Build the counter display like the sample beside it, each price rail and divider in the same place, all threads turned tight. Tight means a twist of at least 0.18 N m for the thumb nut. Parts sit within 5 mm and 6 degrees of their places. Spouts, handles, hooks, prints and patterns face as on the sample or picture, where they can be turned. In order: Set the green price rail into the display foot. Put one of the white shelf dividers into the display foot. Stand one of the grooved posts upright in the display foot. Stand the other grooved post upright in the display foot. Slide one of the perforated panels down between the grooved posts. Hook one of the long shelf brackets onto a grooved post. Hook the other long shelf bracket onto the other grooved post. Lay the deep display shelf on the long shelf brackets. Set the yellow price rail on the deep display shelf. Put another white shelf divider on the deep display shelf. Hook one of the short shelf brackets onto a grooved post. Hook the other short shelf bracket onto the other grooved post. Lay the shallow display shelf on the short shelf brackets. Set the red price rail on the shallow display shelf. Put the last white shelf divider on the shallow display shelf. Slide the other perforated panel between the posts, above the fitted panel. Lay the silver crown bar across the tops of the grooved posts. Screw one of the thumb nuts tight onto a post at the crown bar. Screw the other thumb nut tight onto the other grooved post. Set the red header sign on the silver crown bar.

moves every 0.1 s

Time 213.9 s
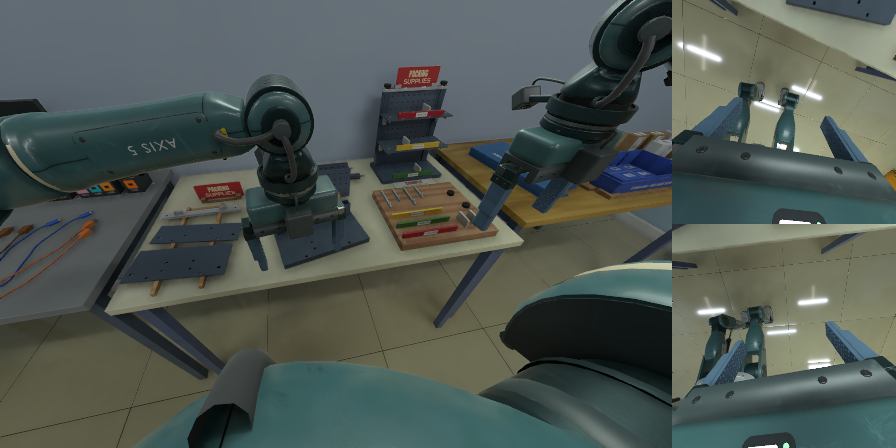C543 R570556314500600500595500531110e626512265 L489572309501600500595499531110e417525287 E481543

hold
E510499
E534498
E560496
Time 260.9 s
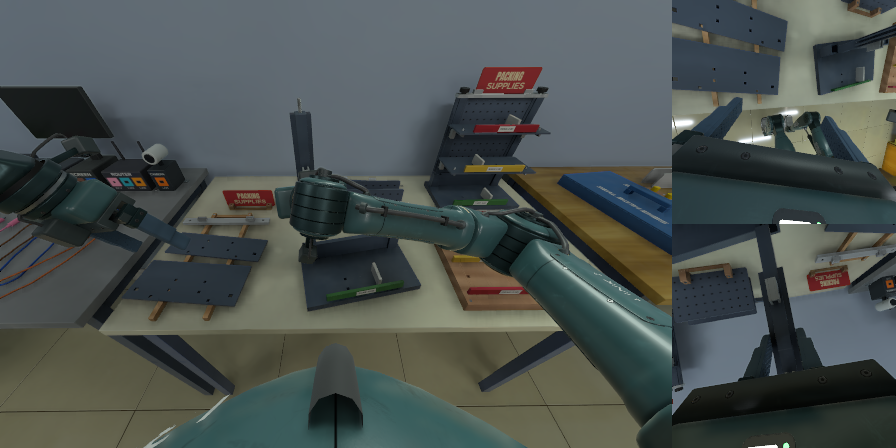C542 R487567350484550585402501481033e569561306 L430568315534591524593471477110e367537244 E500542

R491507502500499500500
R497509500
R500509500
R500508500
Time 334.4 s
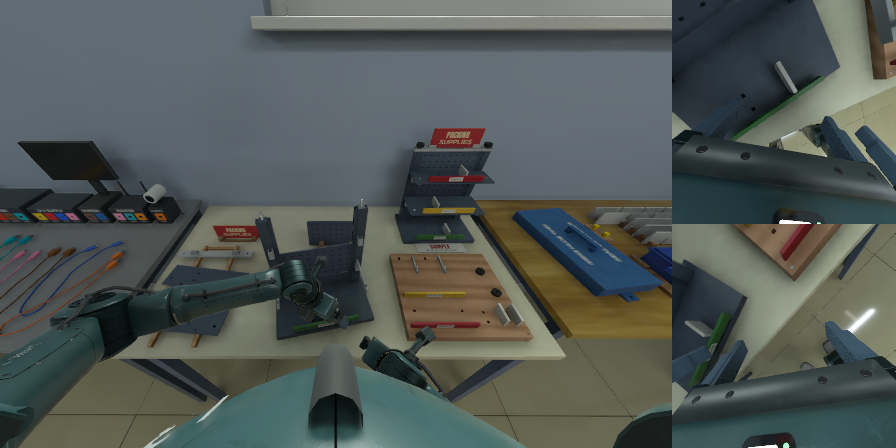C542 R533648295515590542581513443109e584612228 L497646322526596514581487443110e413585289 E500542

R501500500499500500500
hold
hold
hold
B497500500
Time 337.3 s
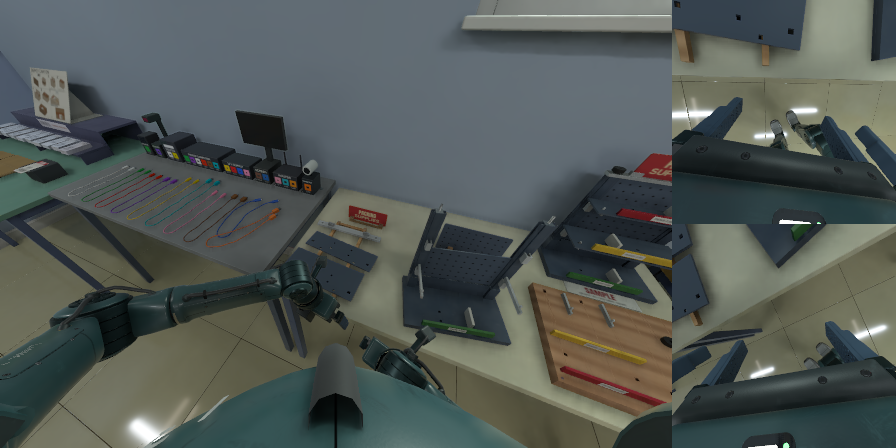C542 R533647295516590541581512443109e585611229 L497646322526596514581486443110e413585289 E500542

B506527532
B505523528
B504518523
B503514517
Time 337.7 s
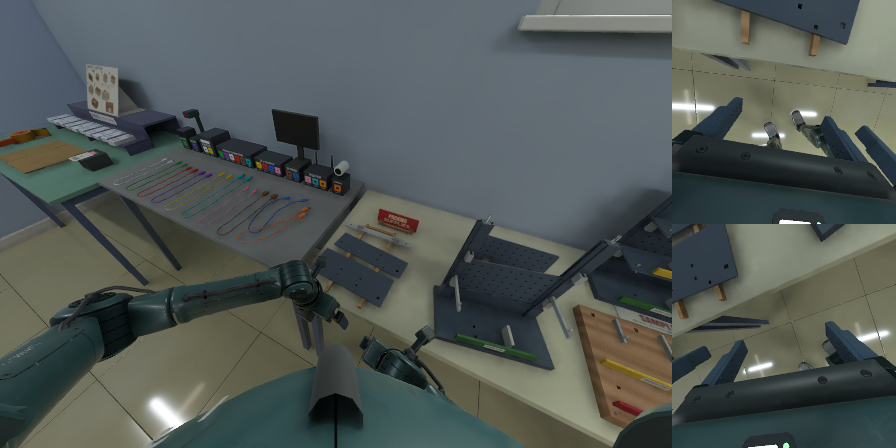C542 R533647295516590541581512443109e585611229 L497646322526596514581486443110e413585289 E500542

B503509511
B502504505
B506498501
B517489500
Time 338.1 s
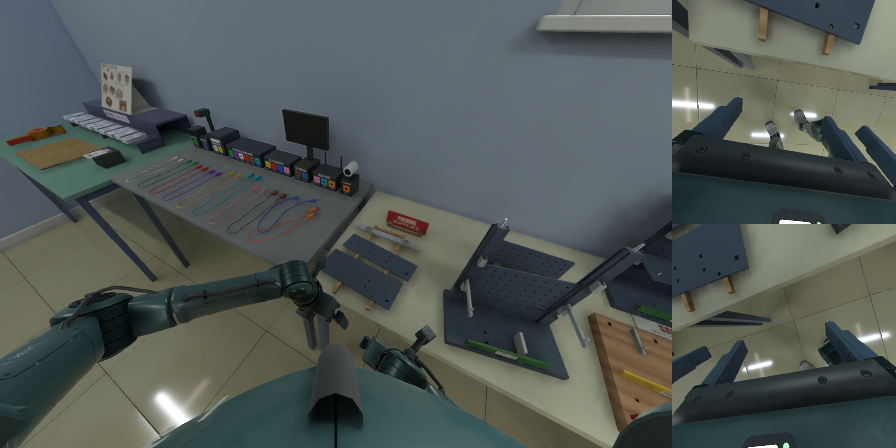C542 R533647295516590541581512443109e585612230 L497646323526596514581486443110e413585289 E500542

B530482500
B536478500
B534480500
B523486500
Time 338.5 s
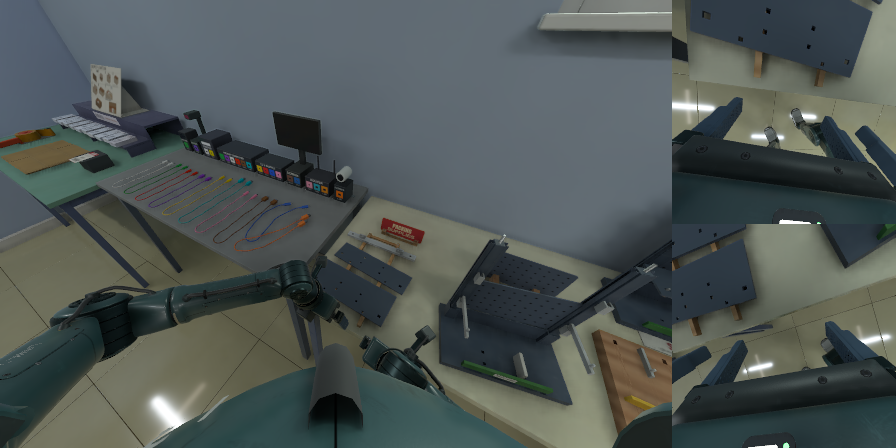C542 R533648295515590541581512443109e584611229 L497647322526596513581486443110e412585288 E500542

hold
hold
hold
hold
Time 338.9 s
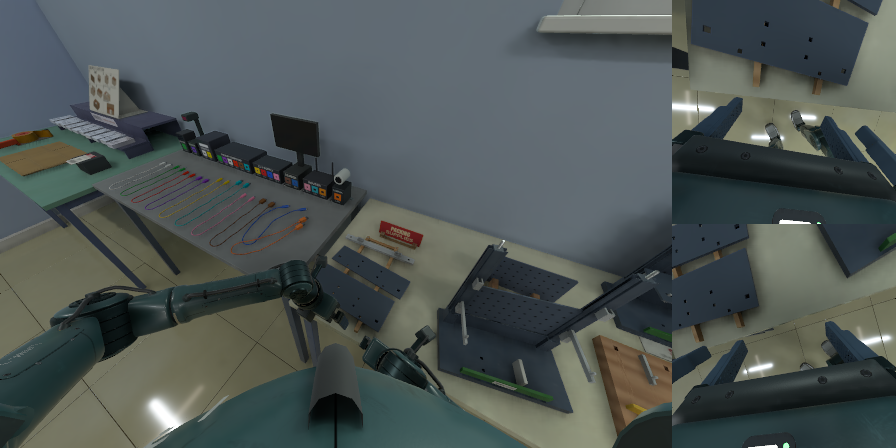C542 R533647295515590541581512443109e585612230 L497646323526596514581487443110e413585290 E500542

hold
hold
hold
R499499507 L500499509
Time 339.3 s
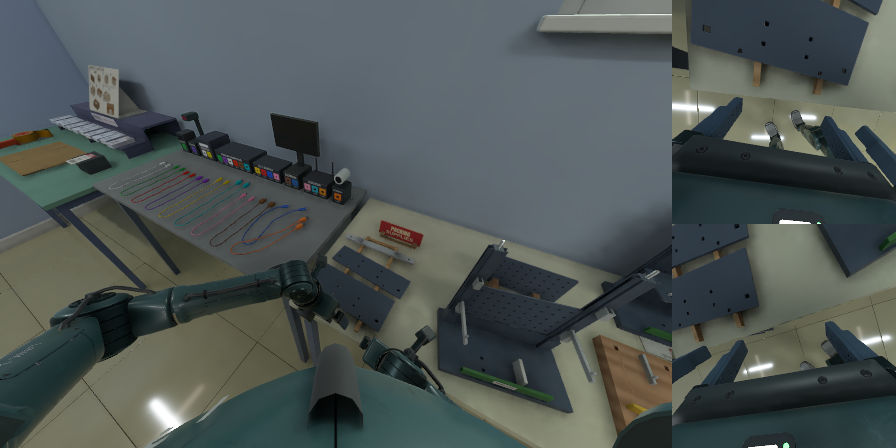C542 R533647295515590541581512443109e585611229 L497646322526596514581486443110e413585289 E500542

R497499516 L499497520
R496498526501499499500 L499495533
R495497534502499499500 L499494542
R496497541 L498492550
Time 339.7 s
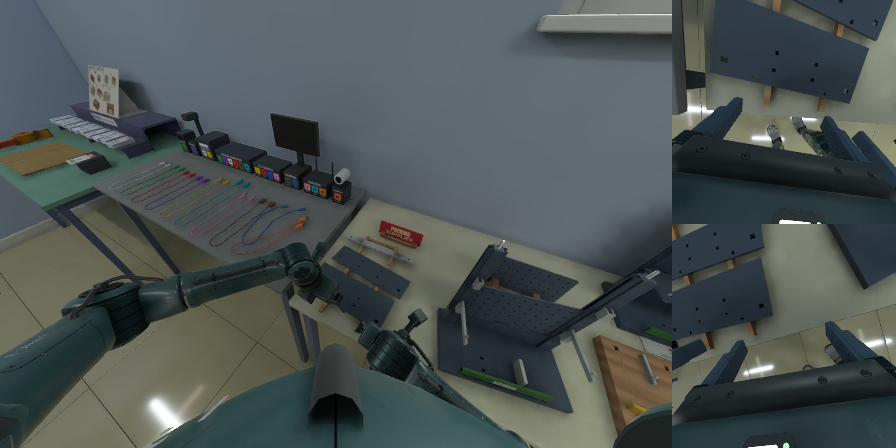C542 R532647306516589542582512443109e581613236 L497645335526596513581486443110e417582293 E500542

R498498545e489499533 L498492552
R500502546 L498493550
R502505545 L498497545
R502507539499500501500 L499507534
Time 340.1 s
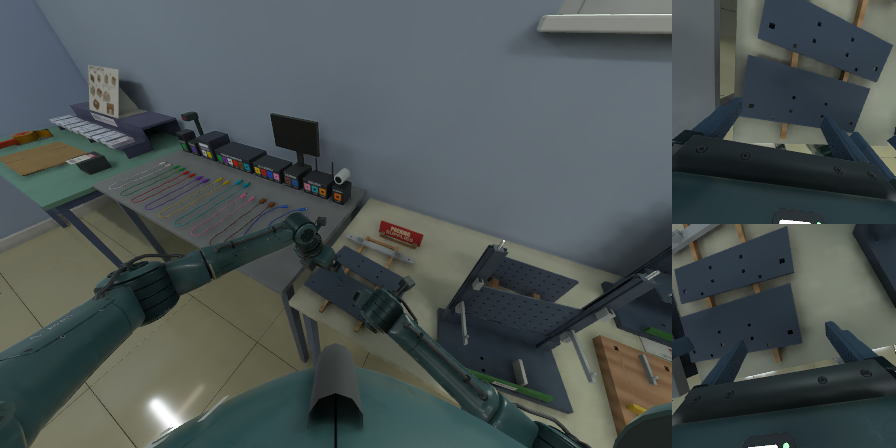C542 R532648325516589542581512443109e576612250 L496642357526596513581486443110e427578300 E500542

R502508533 L499517522
R502508523 L499521511
R501507513 L500518504
R501504505500500500500 L500510500
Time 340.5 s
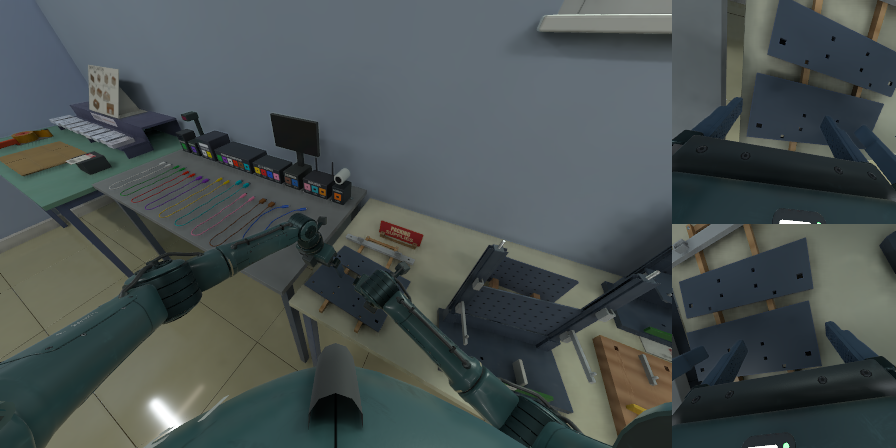C542 R533651336515590541581512443109e573611256 L497650363526596513581486443110e435579300 E500542

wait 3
R500500500
hold
hold
R499508501 L500508500
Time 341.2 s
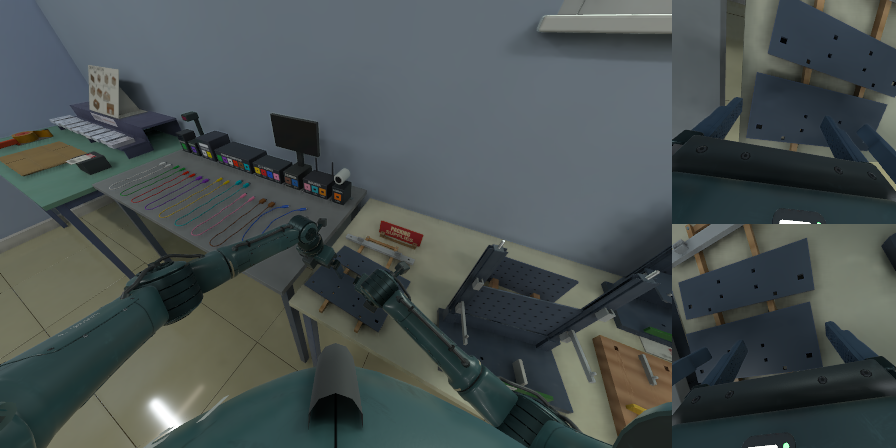C542 R533651336515590541581512443109e573611257 L496651363526596513581486443110e435580300 E500542

R498515501 L500516500
R498518500 L501519500
R498517501 L501517500500500501500
R498515501e501500501 L502514499
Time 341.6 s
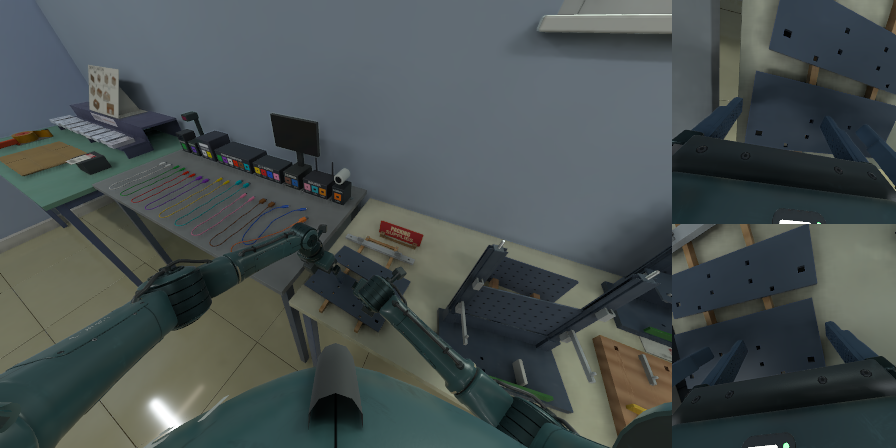C542 R533658337516590541581512443109e572611256 L497658363525596513581486443110e439582299 E500542

R498511501 L502511498
R497505502 L504506497
R494501504 L508501495
R493500505 L510499493e501498501
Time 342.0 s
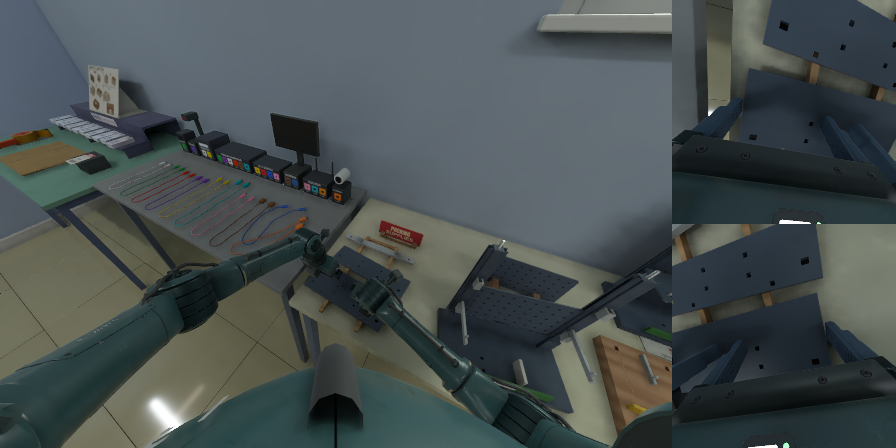C542 R531661338516590541581512443110e571611257 L498661361525596513581487443110e441583298 E500542

R492500505 L512500492e501499501
R489499506 L516500490
R486498507 L519500488
R486498508 L520499489
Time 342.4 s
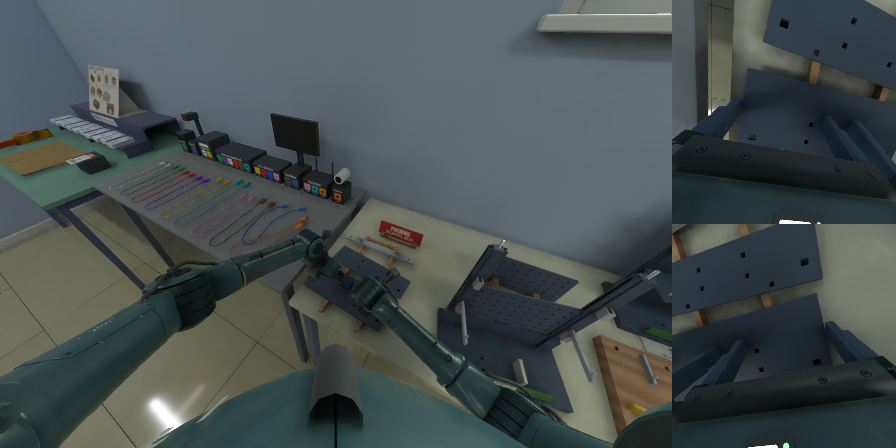C542 R532662338520590538581507442110e569611259 L498661361521596516582491444110e440583299 E500542

R486497508503498505500 L520499489
hold
hold
R485490507 L520494488
